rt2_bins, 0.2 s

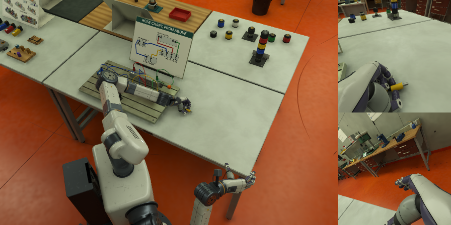R 520 -82 235, 58 72 -38, 76 -65 -6, 96, tips 15 -12 123, 21 106 124, 4 106 125, -13 107 122, -28 104 102. L 501 475 -4, 33 -40 -86, -78 -63 0, 3, tips 18 -33 106, 19 -58 108, 7 -44 74, -10 -40 66, -22 -39 59. Base. Camera 77 -557 1400, 18 60 -78, 94 -33 -4

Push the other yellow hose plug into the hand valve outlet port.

0 128 128 128 128 128 128 0 128 128 128 128 128 128 128 128 128 128 128 128 128 128 128 128 128 128 128 128 128 255 129 119 123 129 136 123 128 128 127 128 128 126 129 128 127 128 128 128
